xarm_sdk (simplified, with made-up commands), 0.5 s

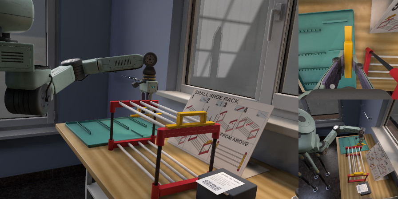R 761 89 939, 1 1 -100, -8 -100 -1, 17. Base. Camera 94 -875 1200, 57 81 -18, 82 -56 7
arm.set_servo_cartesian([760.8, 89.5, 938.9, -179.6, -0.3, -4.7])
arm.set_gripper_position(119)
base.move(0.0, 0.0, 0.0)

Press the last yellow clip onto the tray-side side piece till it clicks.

arm.set_servo_cartesian([682.8, 46.7, 1016.7, -179.9, 0.4, -6.3])
arm.set_gripper_position(0)
base.move(0.0, 0.1, 0.0)
